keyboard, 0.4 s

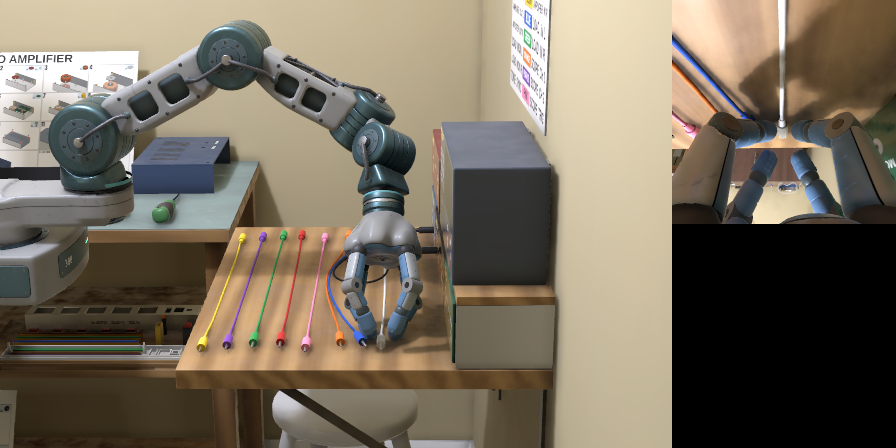R 55 574 1433, -4 80 -60, 67 -43 -61, 29, tips 0 -24 157, 24 0 158, 0 24 158, -24 0 158. Base. Camera 604, 0 29 96, 100 2 0

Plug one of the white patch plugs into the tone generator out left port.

> d1 f9 x1
